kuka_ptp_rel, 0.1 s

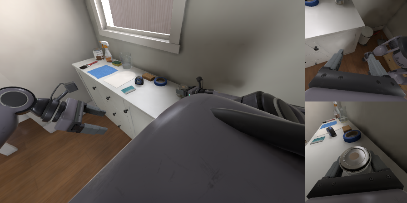R joints 124 129 -140 90 -17 11 -98, 336 -669 846, 91 -22 -34, -24 -97 -2, 75. L joints 68 1 -61 74 -84 83 -53, 405 -120 974, -34 -61 -72, -87 49 1, 76. Torso joints 359. Camera 111 -64 1289, 47 -57 -68, -77 -64 0

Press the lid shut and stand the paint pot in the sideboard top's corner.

R: GRIP(93.8)
